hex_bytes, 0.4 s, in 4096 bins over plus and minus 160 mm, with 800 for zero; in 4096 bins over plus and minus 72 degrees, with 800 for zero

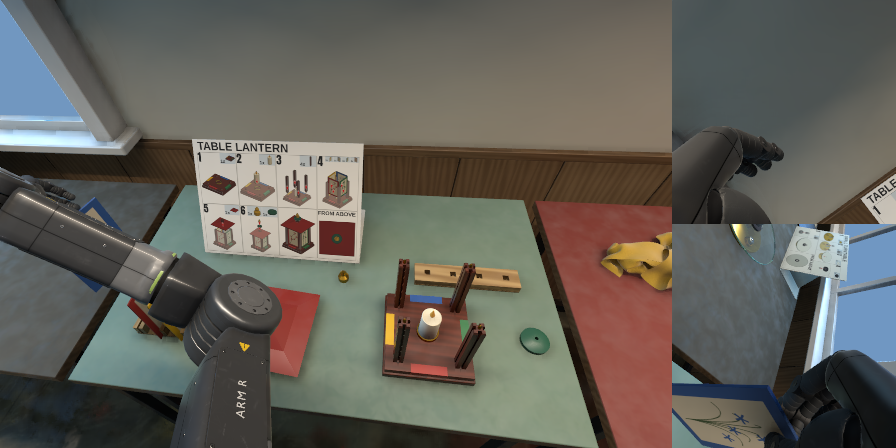R -467 415 391, 18 85 49, -94 1 34, 0, tips 17 41 123, 22 55 124, 5 53 122, -12 62 122, -28 64 109. L -450 164 393, 11 87 49, -19 50 -85, 96, tips 15 12 123, 21 -106 124, 4 -106 125, -13 -107 122, -28 -104 102. Base. Camera 750, -5 75 66, 100 6 0

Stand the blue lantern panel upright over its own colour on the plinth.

5CD47A6A58AE806918FFF8008008008008008008008008008008008008008008008018007FF800800800000800800800800800800800800800800800800800800800800800800
